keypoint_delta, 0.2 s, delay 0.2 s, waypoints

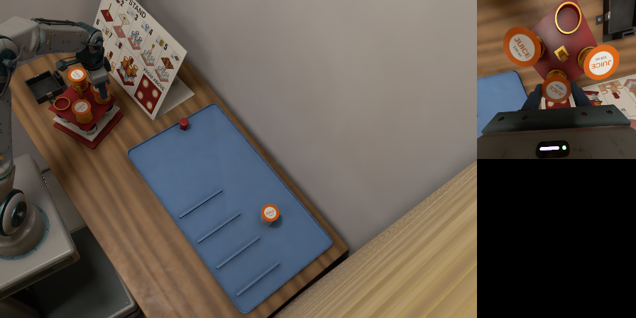R -309 1153 836, 0 100 0, -51 0 86, 56. Base. Camera 1330, 10 88 46, 99 -12 0

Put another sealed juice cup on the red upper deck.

R500498500510501483491501516 B500500500
